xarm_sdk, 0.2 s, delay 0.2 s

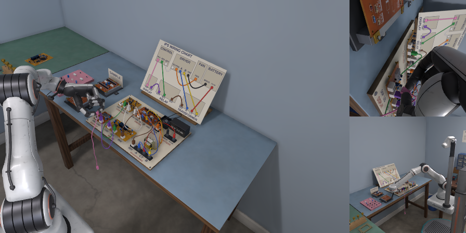R 534 316 880, -3 -85 -52, 100 -4 1, 0, tips 26 51 154, 26 80 156, 9 64 89, -15 61 79, -31 60 72. Base. Camera 10 -487 1719, 62 42 -66, 63 -77 11
arm.set_servo_cartesian([534.5, 315.5, 880.0, 178.8, 58.4, 86.4])
arm.set_gripper_position(0)
arm.move_thumb(26.3, 50.9, 154.3)
arm.move_index(25.9, 80.2, 156.2)
arm.move_middle(9.2, 64.4, 88.6)
arm.move_ring(-14.6, 61.5, 79.0)
arm.move_little(-31.3, 59.5, 71.7)
base.move(0.0, 0.0, 0.0)

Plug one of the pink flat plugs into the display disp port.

arm.set_servo_cartesian([534.5, 315.4, 880.0, 178.8, 58.4, 86.4])
arm.move_thumb(27.0, 55.9, 152.1)
arm.move_index(27.2, 74.4, 153.3)
arm.move_middle(9.3, 63.7, 89.1)
arm.move_ring(-14.7, 61.2, 79.4)
arm.move_little(-31.4, 59.5, 71.3)
